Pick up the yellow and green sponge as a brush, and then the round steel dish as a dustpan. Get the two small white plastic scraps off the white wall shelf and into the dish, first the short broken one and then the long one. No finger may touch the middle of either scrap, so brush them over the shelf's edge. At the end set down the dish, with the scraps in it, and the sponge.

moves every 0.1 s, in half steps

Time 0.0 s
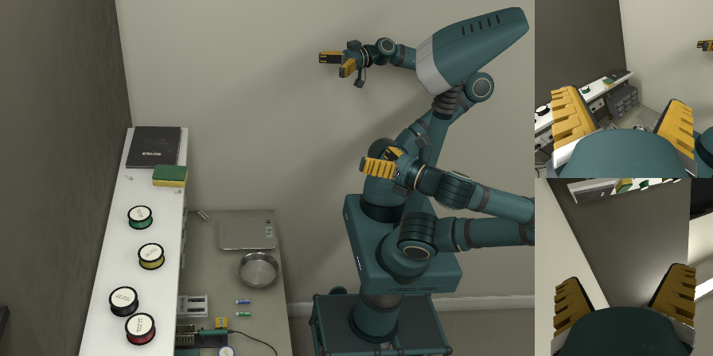C541 R557696615409507458541489409087e682718630 L571688490423507563562528573087e686719468

hold
R500494500 L500494500
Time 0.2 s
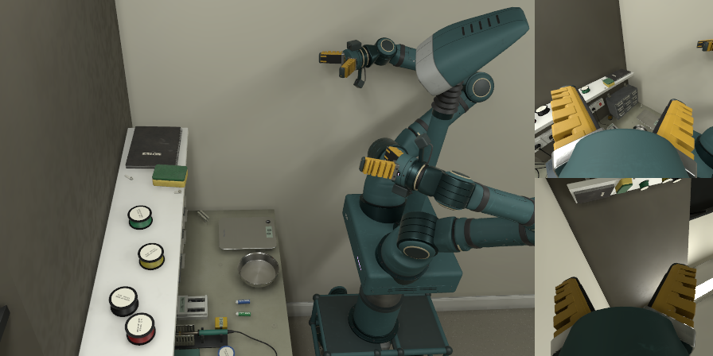C541 R557696615409507458541489409087e682718631 L571688490423507563562528573087e686719468

R500480500e500482500 L500480500e500482500
R500466500e500464500 L500466500e500464500
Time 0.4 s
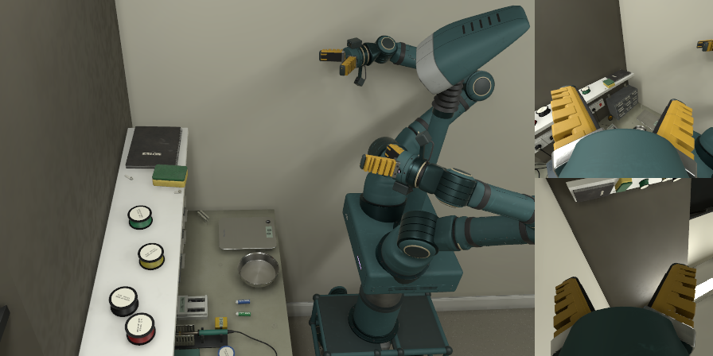C541 R557695615409507458541489409087e682717630 L571687490423507563562528573087e685718468

R500458500e502456501 L500458500e500456500
R500464500e501460503 L500464500e503460499
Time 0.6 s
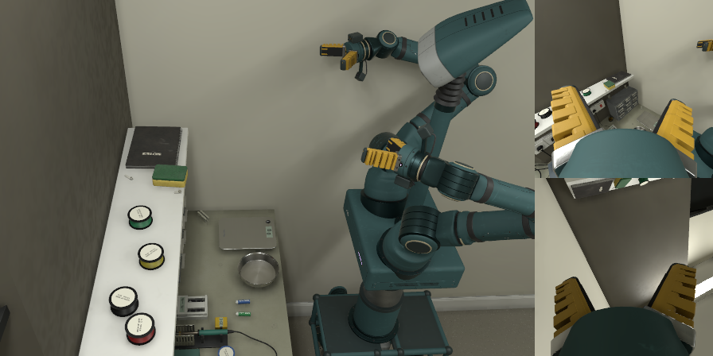C541 R557689615409507458541489409087e682712630 L571681490423507563562528573087e685713468

R500474500e501474503 L500476500e501474498
hold
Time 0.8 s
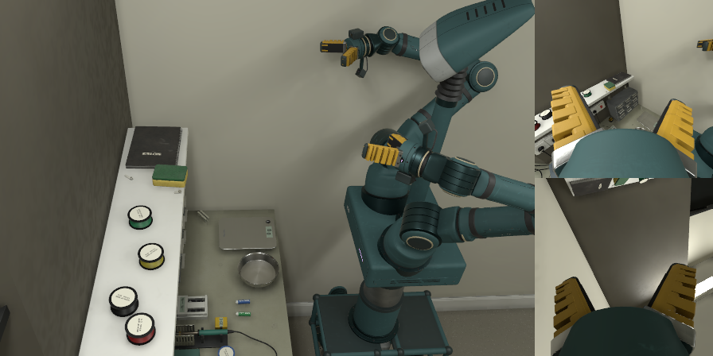C541 R557687615409507458541489409087e682708631 L571679490423507563562528573087e686710468

hold
R489498496
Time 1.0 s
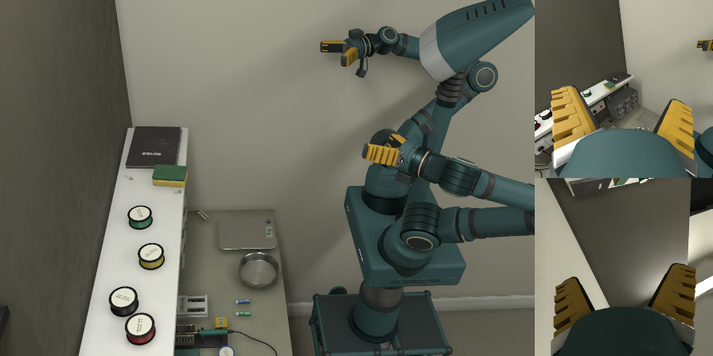C541 R557687615409507458541489409087e682709631 L571679490423507563562528573087e686710468

R474496491499502502500
R454494481499504504500
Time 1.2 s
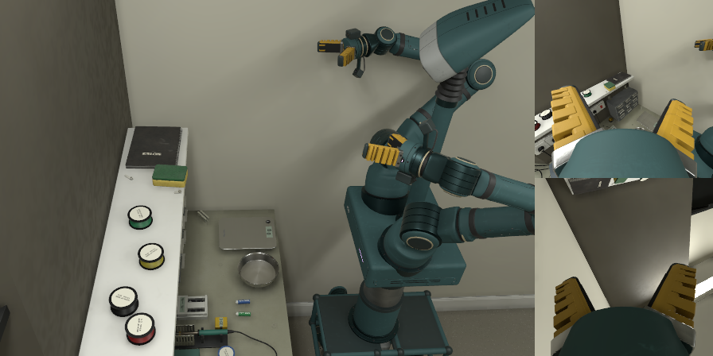C541 R554686614409506459540489409087e680707632 L571679490423507563562528573087e686710468

R437494473498506506500
R422496463496508505500
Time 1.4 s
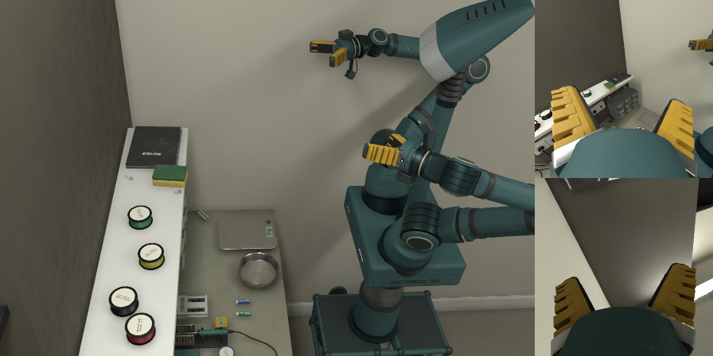C541 R547686610408504461538489408087e675703635 L571679490423507563562528573087e686710468

R411502457497508503500
R407508452497510501500
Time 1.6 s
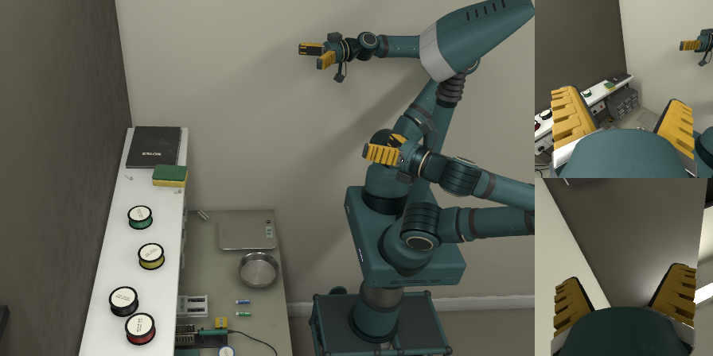C541 R537686606407503464536488407087e667698639 L571679490423507563562528573087e686710468

R408514448498510499500
R411520447498510499500
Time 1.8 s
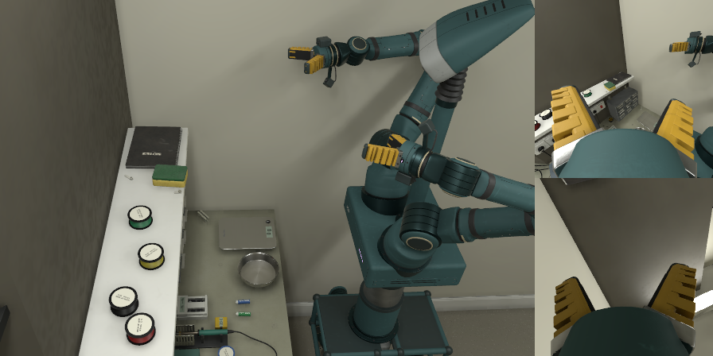C541 R531687602406503466533488407087e658693641 L571679489423507563562528573087e686710468

R502498505500502500500
hold
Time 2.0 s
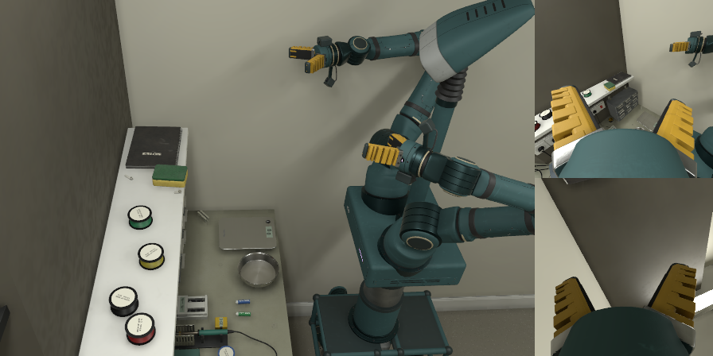C541 R531687603406504467533487406087e658693641 L571679490423507563562528573087e686710468

R496500499500500500500
hold
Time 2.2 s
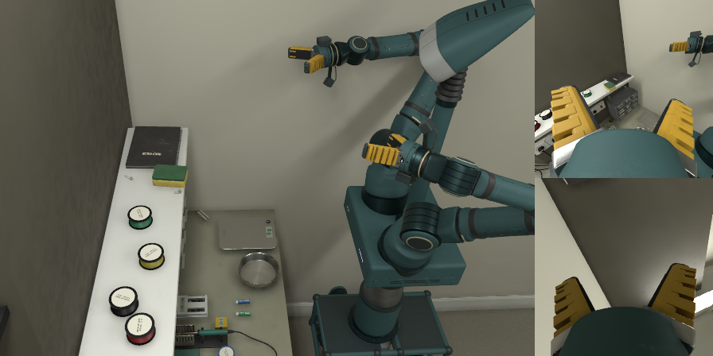C541 R531687602406503466533487406087e658693641 L571679490423507563562528573087e686710468

hold
R492496497
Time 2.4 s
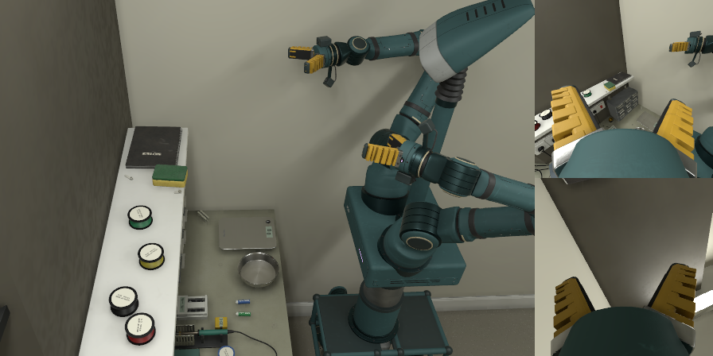C541 R531687602406503466533487406087e658693641 L571679490423507563562528573087e686710468

R479492486502502501500
R460490471504504499500
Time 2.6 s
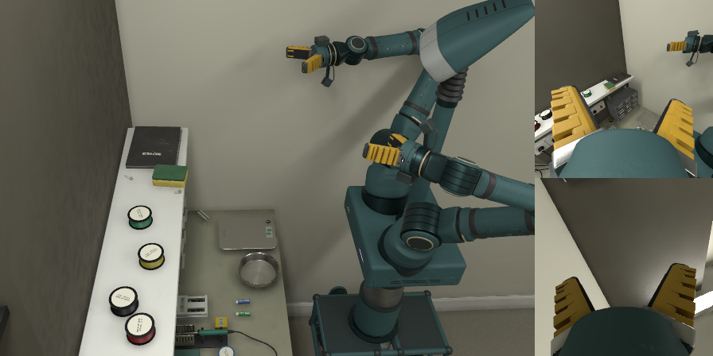C541 R528686600406503467532488406087e656691640 L571679490423507563562528573087e686710468

R443488463504506499500
R429490455503508497500
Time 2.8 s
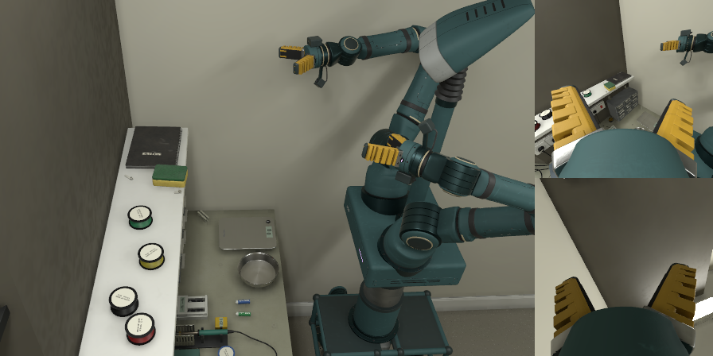C541 R521684596405505470530490405087e650686638 L571679490423507563562528573087e686710468

R418496451501510496500
R410508449498510493500
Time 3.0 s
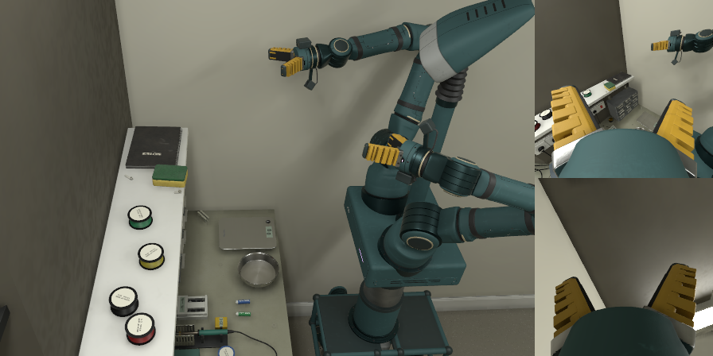C541 R514684592404506472527490404087e641681633 L571679490423507563562528573087e686710468

R408518448497510490500
R411528451498510489500
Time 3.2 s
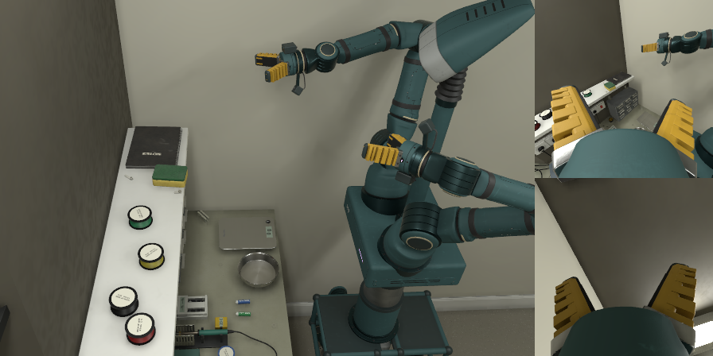C541 R502687585403510477522487403087e630676629 L571679490423507563562528573087e686710468

R418536451498510487500
R421546448499510485500
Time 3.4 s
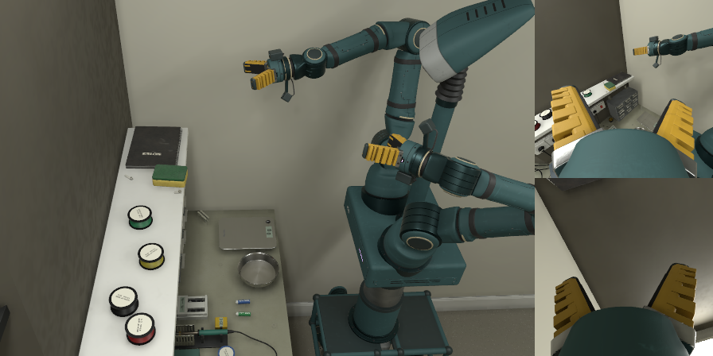C541 R495690581403514479519486403087e619674626 L571679490423507563562528573087e686710468

R425554448500510483500
R432560446502510482500
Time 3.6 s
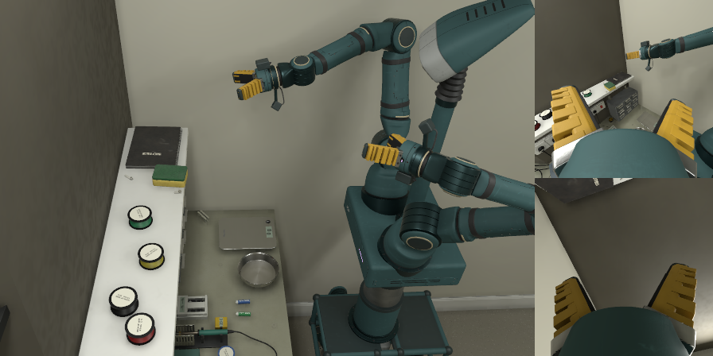C541 R485697574404522484513485402087e607674626 L571679490423507563562528573087e686710468

R439566444503510480500
R446572442505508481500
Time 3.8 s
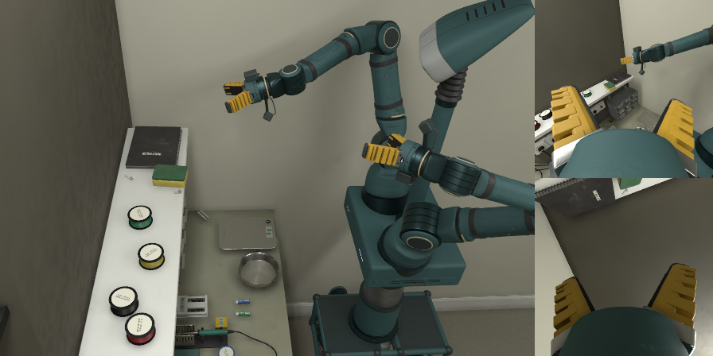C541 R479704568405529487509485401087e595676625 L571679490423507563562528573087e686710468

R453574443507508479500 L500500500
R461580443508508477500e401530475
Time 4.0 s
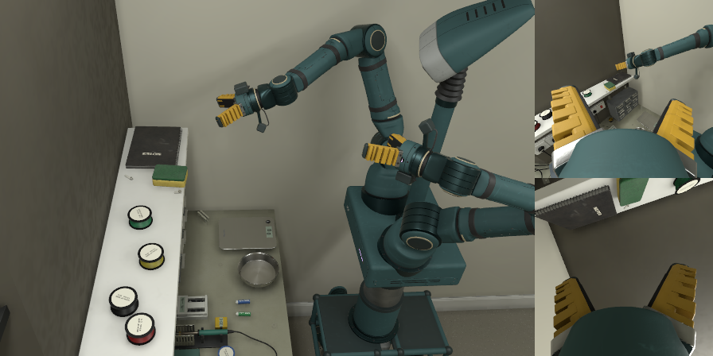C541 R475710564407535490506487401087e584678622 L571679490423507563562528573087e686710468

R468582442510508478500
R473584444512508479500
